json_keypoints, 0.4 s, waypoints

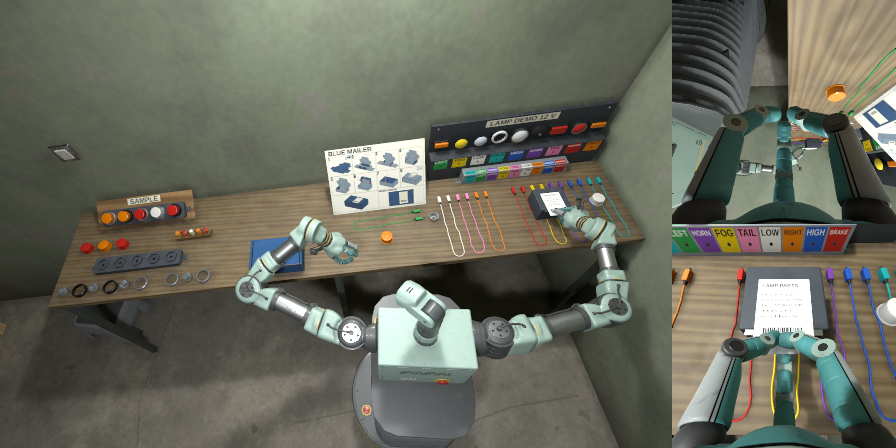R 597 -590 934, 77 11 -63, -20 -90 -39, 2, tips 0 -12 147, 4 -2 144, -9 6 148. L 355 237 1008, 5 -53 -85, 82 51 -27, 9, tips 0 13 146, 11 -6 146, -11 -6 146. Base. Camera -304 128 2238, 54 12 -83, 6 -99 -10
{"right": {"points": [504.3, -603.2, 1008.9, 599.0, -580.3, 937.9, 594.7, -600.2, 929.2], "thumb": [0.0, -11.7, 147.3], "index": [4.2, -2.3, 143.5], "middle": [-8.7, 6.2, 147.7]}, "left": {"points": [349.1, 300.7, 1109.8, 367.1, 244.7, 1004.2, 343.3, 230.0, 1011.9], "thumb": [0.0, 12.7, 146.4], "index": [10.8, -6.4, 146.5], "middle": [-10.7, -6.0, 146.5]}, "base": [0.0, 0.0, 0.000]}

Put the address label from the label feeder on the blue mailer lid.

{"right": {"points": [497.5, -608.7, 1043.3, 593.0, -573.9, 975.2, 583.8, -616.8, 957.0], "thumb": [0.0, 14.7, 130.5], "index": [-21.4, -12.0, 123.0], "middle": [22.3, -12.4, 121.1]}, "left": {"points": [349.4, 299.1, 1110.0, 367.6, 243.4, 1004.3, 343.5, 228.5, 1012.0], "thumb": [0.0, 11.9, 145.5], "index": [11.8, -6.9, 146.4], "middle": [-11.0, -6.3, 146.6]}, "base": [0.1, -0.7, 0.000]}
